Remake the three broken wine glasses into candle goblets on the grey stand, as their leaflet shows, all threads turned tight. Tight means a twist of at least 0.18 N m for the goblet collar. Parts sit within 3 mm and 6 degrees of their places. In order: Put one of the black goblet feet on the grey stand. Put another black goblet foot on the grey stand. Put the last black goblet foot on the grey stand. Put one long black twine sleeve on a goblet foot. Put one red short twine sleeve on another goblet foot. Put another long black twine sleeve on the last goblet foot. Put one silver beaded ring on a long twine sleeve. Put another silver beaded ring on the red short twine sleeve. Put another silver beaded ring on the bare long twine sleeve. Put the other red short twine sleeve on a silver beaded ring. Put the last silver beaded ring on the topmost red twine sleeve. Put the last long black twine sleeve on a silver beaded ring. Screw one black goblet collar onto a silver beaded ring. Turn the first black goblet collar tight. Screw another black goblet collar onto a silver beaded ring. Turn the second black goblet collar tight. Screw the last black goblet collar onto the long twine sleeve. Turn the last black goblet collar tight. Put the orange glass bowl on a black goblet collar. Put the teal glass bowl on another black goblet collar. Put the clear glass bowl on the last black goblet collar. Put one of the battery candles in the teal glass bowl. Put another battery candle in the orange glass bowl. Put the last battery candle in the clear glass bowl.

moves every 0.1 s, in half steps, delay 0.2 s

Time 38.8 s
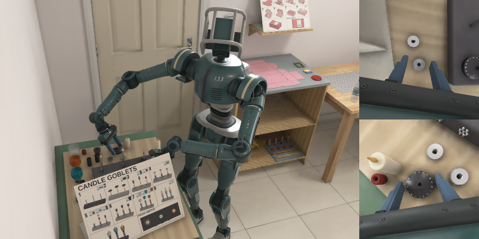C534 R425809634547587484468500405056e438736702 L475798572451586490480500598046e576747562

hold
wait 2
R501476497500504500500
R500452491500508500500
R501434479500516500500
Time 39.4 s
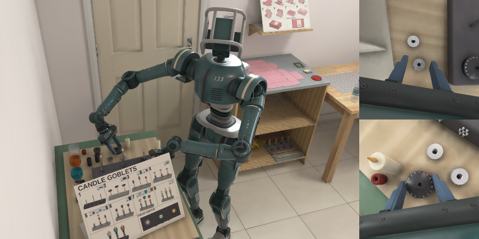C534 R425809634547587484468500405055e438736702 L475798572451586490480500598046e576747562

R505426469499526498500
R505422460499532498500
R507422454500532500500
R511426448500532500500
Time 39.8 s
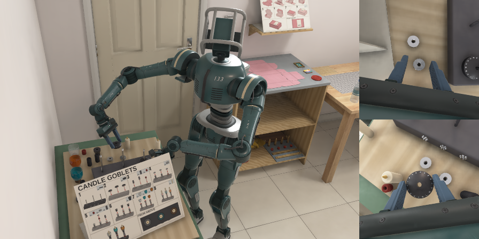C534 R426792627544587475451500413054e436729706 L475798572451586490480500598046e576747562

R515432444500532500500
R518438440500532500500e494472483
R521444437500532500500
R521452437498528501500
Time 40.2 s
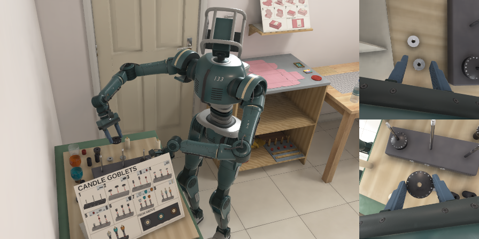C534 R429776615536587466431500428054e435724705 L475798572451586490480500598046e576747562

R519462442498524501500
R515474457500520500500
R510486471499514498500
R505494487
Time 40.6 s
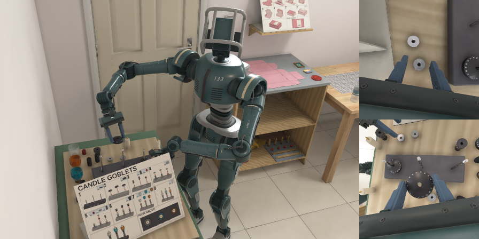C534 R433768604530587460419500441054e434721700 L475798572451586490480500598046e576747562

hold
hold
hold
hold
R517504474501500502500
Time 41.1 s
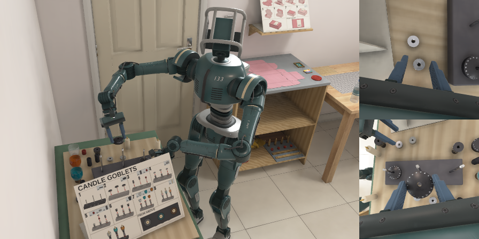C534 R434767602529586458417500444054e434720698 L475798572451586490480500598046e576747562

R532508451
R531512454
R519514471
R509516487
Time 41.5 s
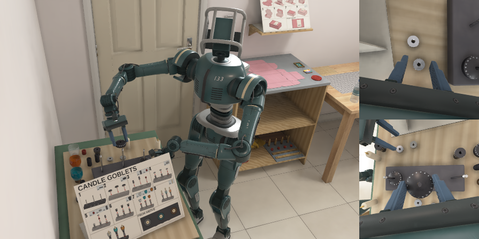C534 R438768595528587459417500444054e435721693 L475798572451586490480500598046e576747562

R503516496
R500516500
R500516500
R500512500
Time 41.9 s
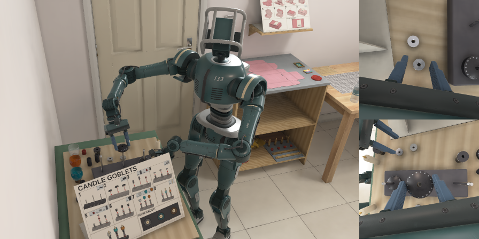C534 R440771592528587458417500444054e436722690 L475798572451586490480500598046e576747562

hold
hold
hold
R500524500
R500552500
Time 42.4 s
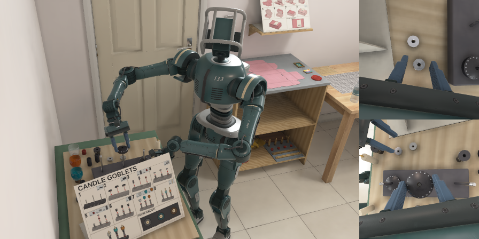C534 R440773592528587458417500444054e436723689 L475798572451586490480500598046e576747562

R500562500
R500560500
R500560500
R501562502
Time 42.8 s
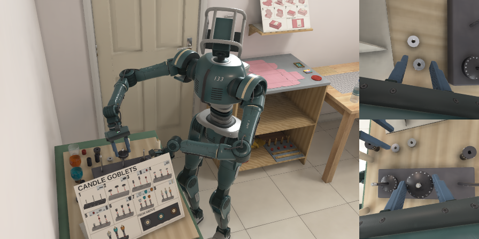C534 R440782592528587459417500444054e437727689 L475798572451586490480500598046e576747562

R501562502
R500558500
R500538500
R500516500500500500515
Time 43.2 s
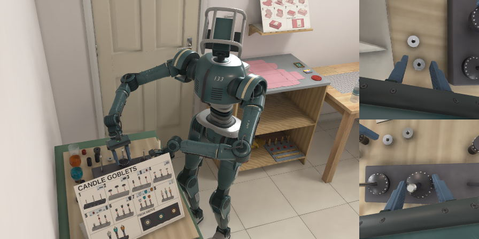C534 R440798592528587458417500444054e439735687 L475798572451586490480500598046e576747562

hold
hold
hold
hold
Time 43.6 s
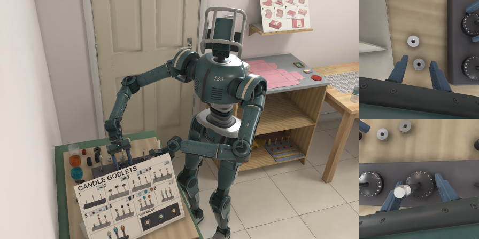C534 R440801592528586458417500444069e440736687 L475798572451586490480500598046e576747562

hold
R500474500 L512484507499502503500
R500444500 L526464517498504505500
R500416500e485456510 L537448527498504510500
R500402500 L541442534499506512500
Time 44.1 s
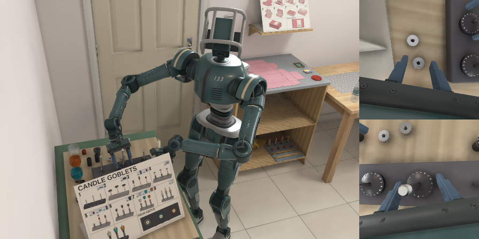C534 R440797592528586458417500444069e439735687 L476796573449586490481500598046e577747561

R500396500 L537448540499508512500
R498402501 L535460545498506510500
R482442513502508499500 L536478543e524496495
R466486525502516499500 L535492536501502502500
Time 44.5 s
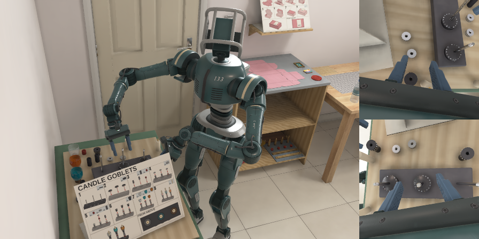C534 R440774593528587458417500444069e436723690 L486783582441580491486500599046e588745558

R447510538500522500500 L530500526
R437516548500528500500 L523504516
R429518556501532502500
R423520561503534501500 L504502503
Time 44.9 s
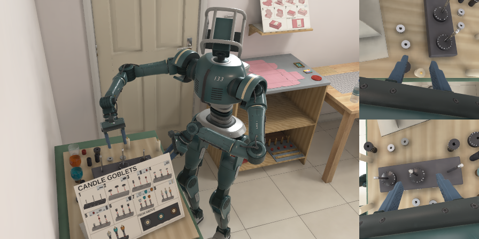C534 R429773600521587455409500459069e435722698 L492782588440580492487500599046e592745558

R419522563503536501500 L500500500
R417520564503536501500
R418520566503536501500
R417520564502536499500
